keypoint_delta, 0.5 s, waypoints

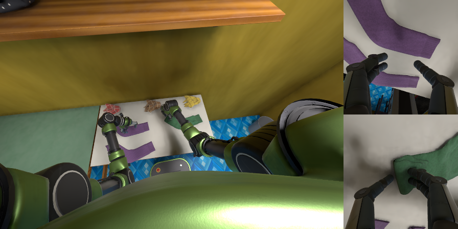R -36 924 450, 10 99 -7, 81 -12 -57, 30, tips 0 -24 145, 12 23 147, -12 23 146. L -314 834 302, 1 100 0, 89 0 45, 56, tips 0 37 145, 12 -36 146, -12 -36 146. Base. Head -11 63. Camera 945, 0 89 45, 100 0 0

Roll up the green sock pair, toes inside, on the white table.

R503501497509498494490501507t500506500i500494500m500495500 L500500500504500503496500499t500501500i500499500m500500500 B500500500 E500500
